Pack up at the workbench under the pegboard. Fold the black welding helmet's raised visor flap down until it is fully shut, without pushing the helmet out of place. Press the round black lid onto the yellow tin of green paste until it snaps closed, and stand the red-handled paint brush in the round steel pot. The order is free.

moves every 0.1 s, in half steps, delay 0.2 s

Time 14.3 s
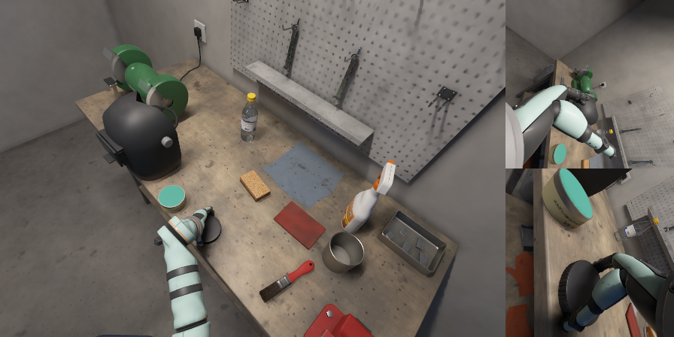C552 R477688329526597499515497599081t513485601i518591604m503586605e483651236 L382586321584485553542457420081t513510603i518411604m503411605e286588288

R463426522499500494500e485490549
R452434534498500493500
R439452544498502493500
R430470550499500492500
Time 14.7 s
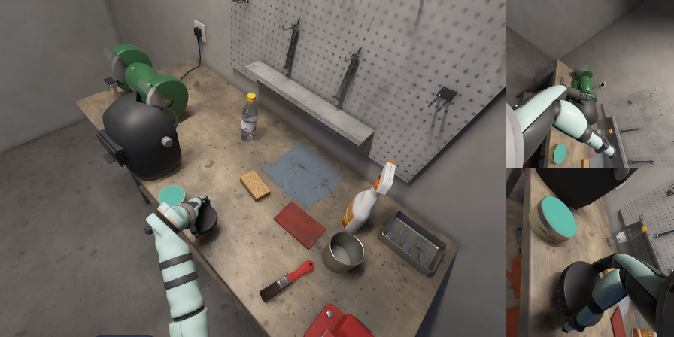C552 R473674333528596499514497599081t512485600i518589604m503586605e481649242 L382586321584485553542457420081t513510603i518411604m503411605e286588288

R426480552500500490500
R424488550500500493500
R428496548500500493500
R439504541500500493500t500504501i499494502m501494501
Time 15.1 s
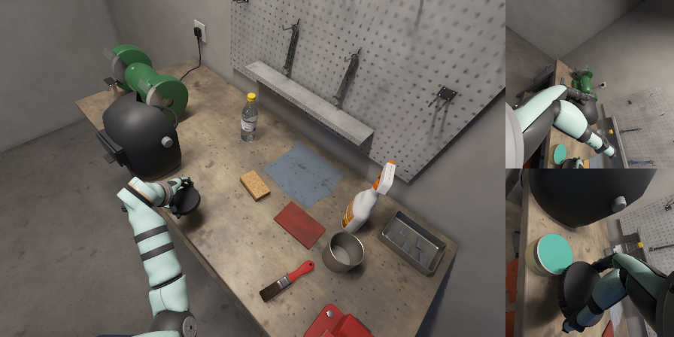C552 R458667344534594497515497599081t512485600i518589604m503586605e470648257 L382586321584485553542457420081t513510603i518411604m503411605e286588288

R462514524
R487522508
R498516499
hold
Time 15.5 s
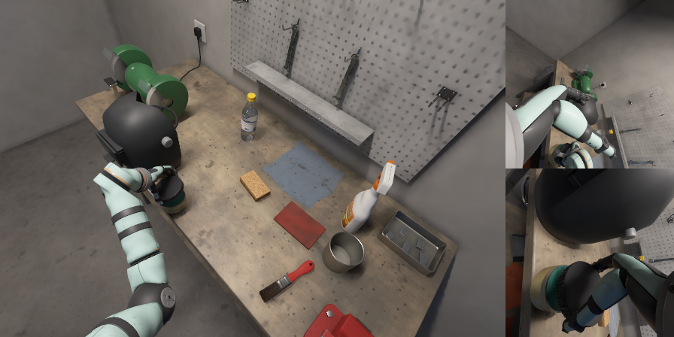C552 R446668353539592497515497599081t512485600i518589604m503586605e459645267 L382586321584485553542457420081t513510603i518411604m503411605e286588288

hold
hold
R500500500502498504500
R500504500504498508500
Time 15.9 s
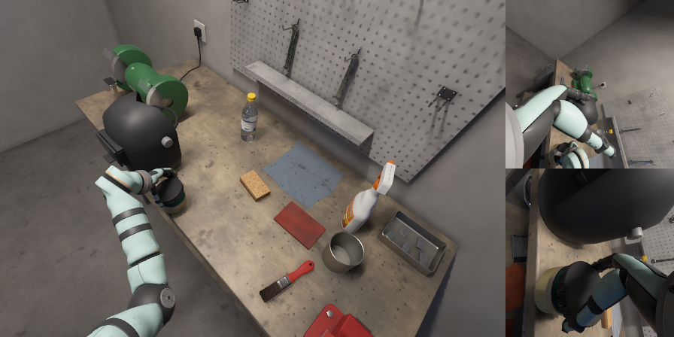C552 R446671353538592497515497599081t512484600i518589604m503586606e459646267 L382586321584485553542457420081t513510603i518411604m503411605e286588288

R500508500506500512500
R503512500506500515500
R503510500505498514500
R500506500503498510500e512498497
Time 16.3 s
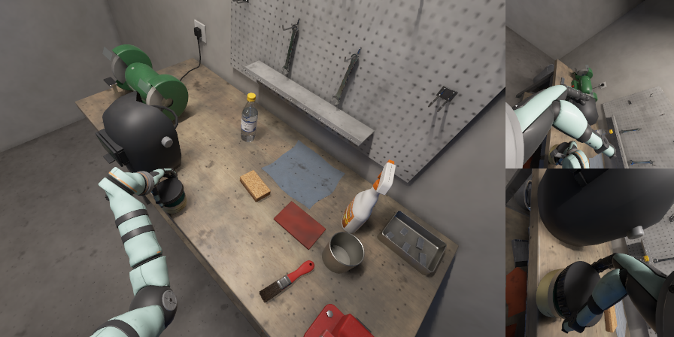C552 R445672353533594500514495599081t512484600i518589604m503586606e461646265 L382586321584485553542457420081t513510603i518411604m503411605e286588288

R498508499502500504500
R500512497
R500510497
R501506498
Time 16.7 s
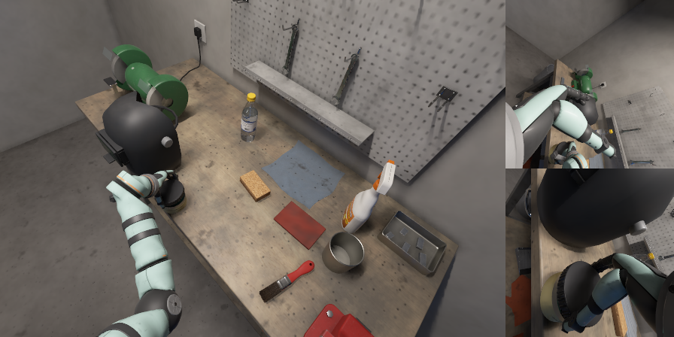C552 R445675354526596503514494599081t512484600i518589604m503586606e463646264 L382586321584485552542457420081t513510603i518411604m503411605e286588288

R504502498
R505500496
R505498496500500503500
R504498498501500506500
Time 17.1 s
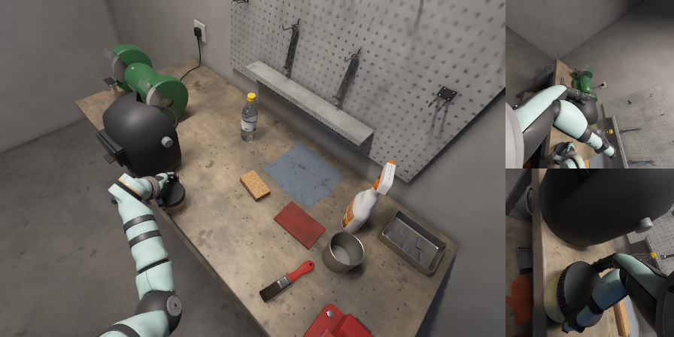C552 R446678354526596503514493599081t512484600i518589604m503586606e463647263 L382586321584485553542457420081t513510603i518411604m503411605e286588288

R504502498503500510500
R504506498503500512500
R502506497502500514500
R502508497502500514500
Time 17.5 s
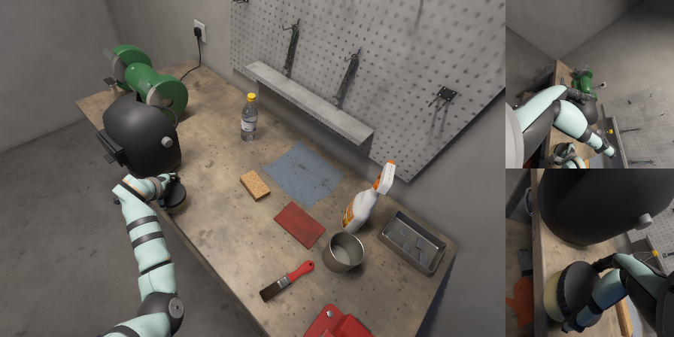C552 R447678354522597503515493599081t513484600i518589604m504586606e465647262 L382586321584485552542457420081t513510603i518411604m503411605e286588288

R501512498
R501516498
R500520497500500500500
R500524497
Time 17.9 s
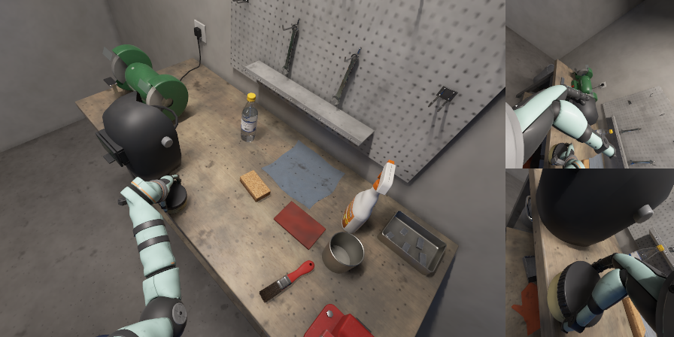C552 R447680354514599505515493599081t513484600i518589604m504585606e466648261 L382586321584485552542457420081t513510603i518411604m503411605e286588288

hold
Rt501507502m500496500
R504506498
R504496498
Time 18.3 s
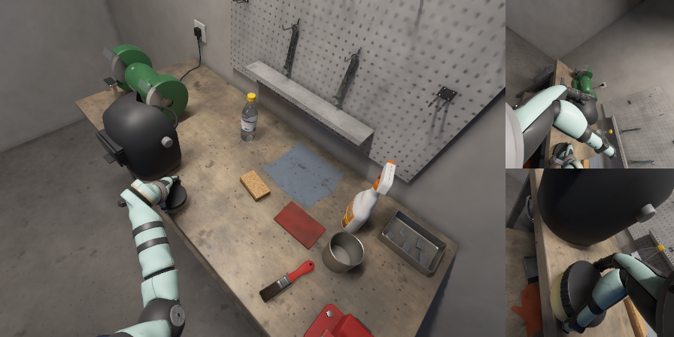C552 R446682354514599506515492599081t512484600i517591603m503586606e466648260 L382586320584485552542457420081t513510603i518411604m503411605e286588288

R504488498
R501482498
R500482497t498505501
hold
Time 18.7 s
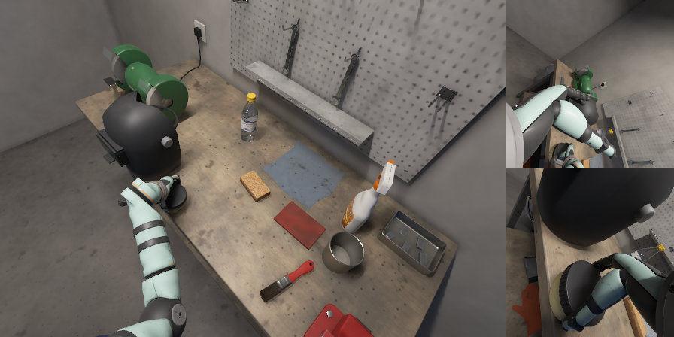C552 R447681354513599505515493599081t514486601i517591603m503586605e466648260 L382586321584485553542457420081t513510603i518411604m503411605e286588288

hold
hold
hold
hold
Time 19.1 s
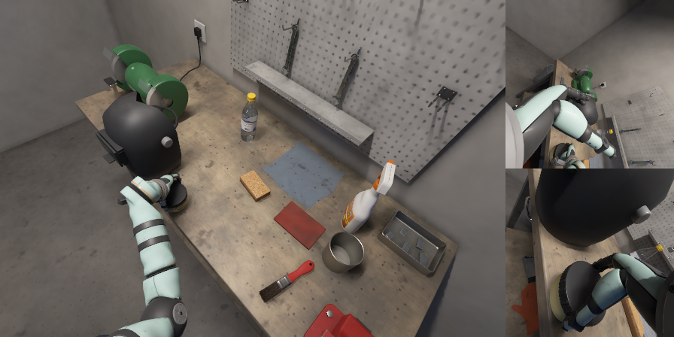C552 R447679354513599505515493599081t513486601i518590604m503586605e466648260 L382586321584485552542457420081t513510603i518411604m503411605e286588288

R498504499t497505501i500494502
R500512497
hold
hold
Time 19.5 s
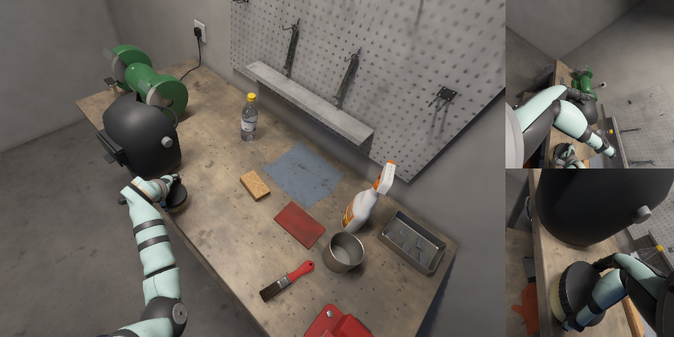C552 R447680354513599505515493599081t513486601i518590604m503586605e466648260 L382586321584485553542457420081t513510603i518411604m503411605e286588288

hold
hold
Rt500502501i500497501m500497500
Rt501500500i500501500m500501500
Rt500499500
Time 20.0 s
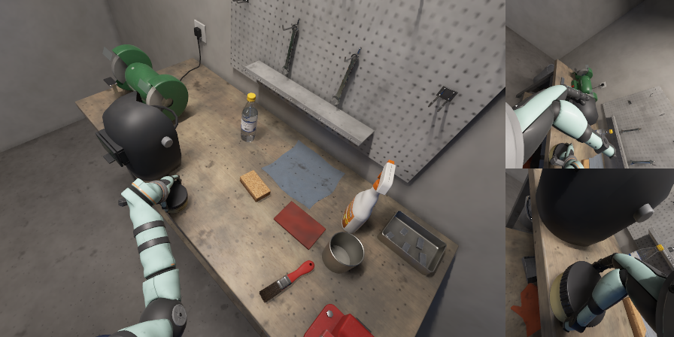C552 R447681354514599506515492599081t512486600i517591604m503586605e466648260 L382586321584485552542457420081t513510603i518411604m503411605e286588288

R498500499t499499499i500502499m500502500
Rt498498499i500502499m500502500
Rt500498499i500503498m500503499
Rt502492495i501511493m500511494
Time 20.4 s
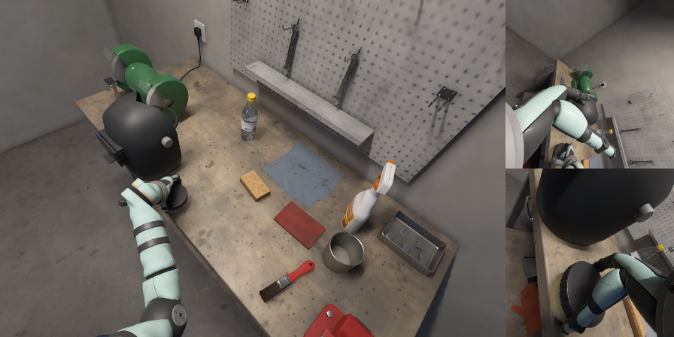C552 R447681354514599505515492599081t511483600i517592603m503588605e466648260 L382586321584485553542457420081t513510603i518411604m503411605e286588288

Rt502492494i502512491m500511493
Ri502511491m500509495
Rt500499499i501503497
Rt500502501i500498500
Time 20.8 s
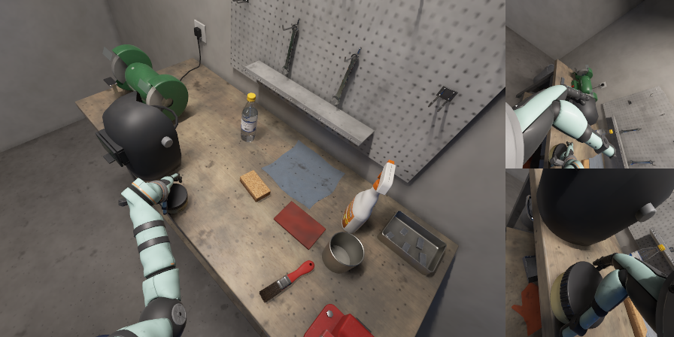C552 R447681354514599505515493599081t513475595i518601598m503598600e466648260 L382586321584485553542457420081t513510603i518411604m503411605e286588288

Ri500497503
Rt500501501
Rt500502501i500499501
hold
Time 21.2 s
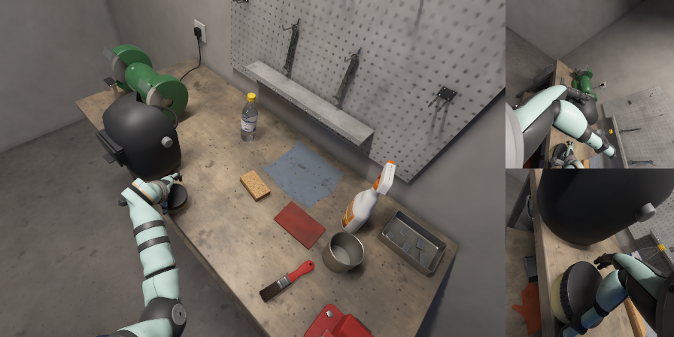C552 R447681354514599505515493599081t513475595i518601597m503600599e466648260 L382586321584485553542457420081t513510603i518411604m503411605e286588288

hold
Rt500501501
hold
R500488497
R500470497e507490508
R500448497
R500424497
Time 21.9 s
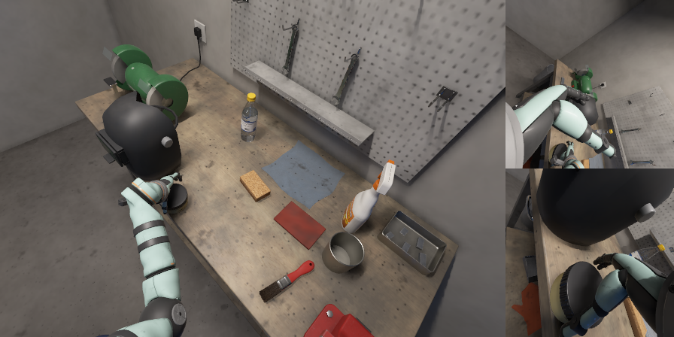C552 R447681354514599505515493599081t513478597i518600598m503600599e466648260 L382586321584485553542457420081t513510603i518411604m503411605e286588288

R498424499
R498442499
R500462500
R501482498
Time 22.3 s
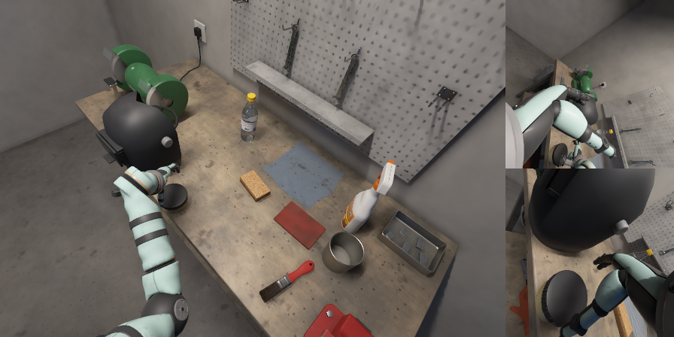C552 R447667354513599505515493599081t513478597i518600598m503601599e467645263 L382586321584485552542457420081t513510603i518411604m503411605e286588288

R500494497
hold
hold
R517498488501496498500t500505503i500494504m500494504
R538498473500492497500t500511506i500489507m500488506
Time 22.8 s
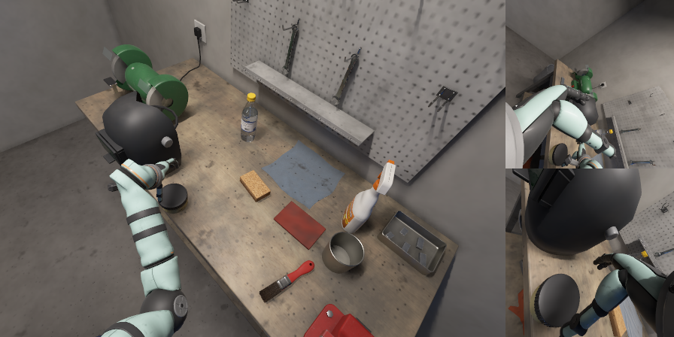C552 R447663354514599505515493599081t513478597i518600598m503601599e466644264 L382586321584485553542457420081t513510603i518411604m503411605e286588288

R560498460500488497500t500511506i500488507m500487506
R579498449501484496500t500508504i500486505m500488503
R587498441499482494500t500506502i500487502m500489501
R589498442499482494500t500509502i500488501m500488500
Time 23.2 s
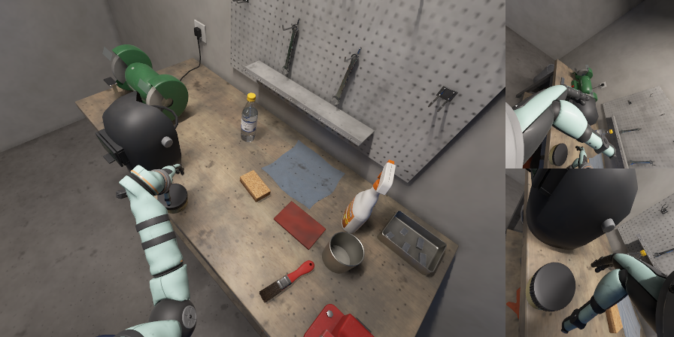C552 R454663349515599506509493599081t513486602i518592603m503591604e473645258 L382586321584485552542457420081t513510603i518411604m503411605e286588288

R588500444499482494500t500510501m500488500
R588500444500482493500i500492499m500488500
R588498444500482493500t500508500i500492499m500495500
R589498442499482494500t500511500i500497500m500496500
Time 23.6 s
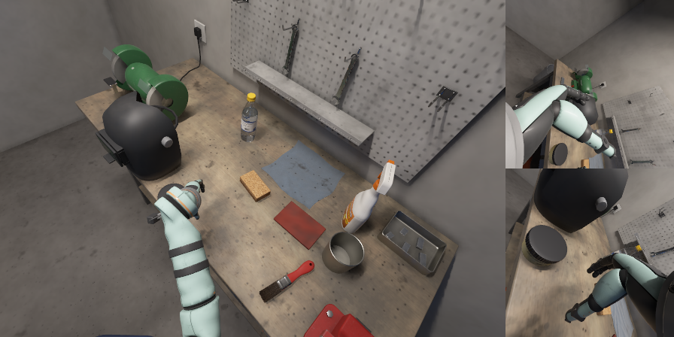C552 R474663337518598508495492600068t513496605i518576606m503577605e489643243 L382586321584485552542457420081t513510603i518411604m503411605e286588288

R587498441499482494500t500502500m500499500
R586500442499482494500t500510500i500493500m500494499
R588500444499482494500t500501500i500498500m500499500
R588498444500482493500t500504500
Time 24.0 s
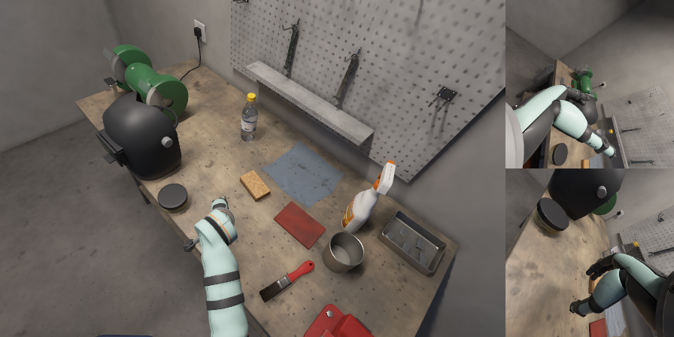C552 R494663324521597512480493598052t513506605i518571606m503570605e501636226 L382586321584485552542457420081t513510603i518411604m503411605e286588288

R586498442500482493500i500502500e514474448
R586498442499482492500e509482459
R586498442499482492500e507484468
R586500442499482494500e505488474
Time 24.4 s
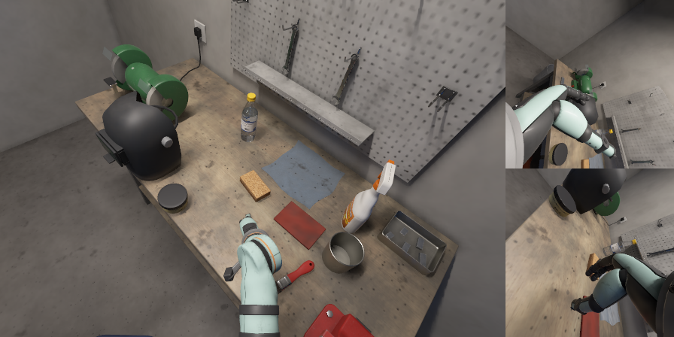C552 R514664312524596515466493594047t513509605i518569606m503569605e506628212 L383586321584485552542457420081t513510603i518411604m503411605e286587288

R585500444499482494500
R580500448500484493500
R563498457500486493500
R540496470499490494500
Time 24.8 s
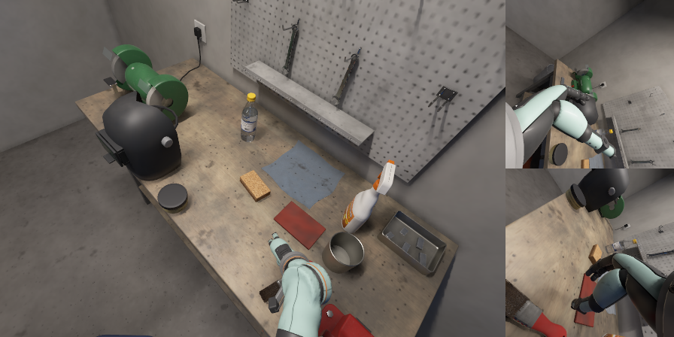C552 R534664300525595519453495588046t513510605i518569606m503569605e507626206 L382586321584485552542457420081t513510603i518411604m503411605e286588288

R518496486
R504496495
hold
hold
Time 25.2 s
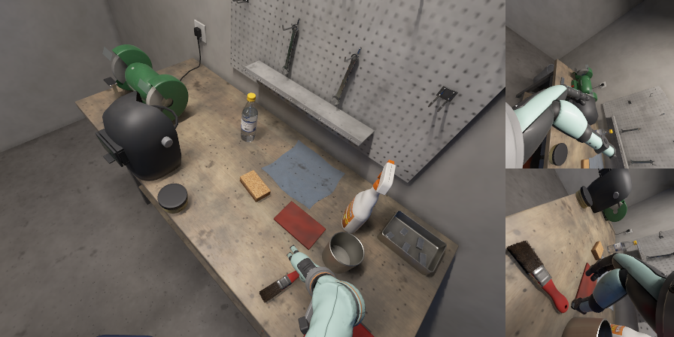C552 R544664293527594521446496584046t513510605i518569606m503569605e507625206 L383586321584485552542457420081t513510603i518411604m503411605e286588288

hold
hold
hold
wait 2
R500516503496500505500t500501500i500499500
